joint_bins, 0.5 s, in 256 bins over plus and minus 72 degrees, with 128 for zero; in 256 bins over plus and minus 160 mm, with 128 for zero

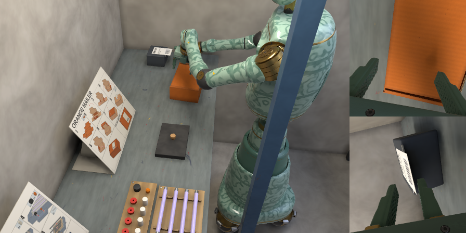R joints 25 30 -27 68 69 -4 59, 641 -311 893, 95 21 -25, -25 -5 -97, 30. L joints 57 -5 -57 70 74 -116 11, 509 -59 950, 18 -8 -98, -98 -10 -17, 85. Torso joints 398. Base. Camera -17 1361 1968, 28 -69 -67, -93 -38 1

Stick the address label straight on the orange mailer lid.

156 131 82 102 123 152 152 69 128 128 128 128 128 128 128 196 128 128 128 128
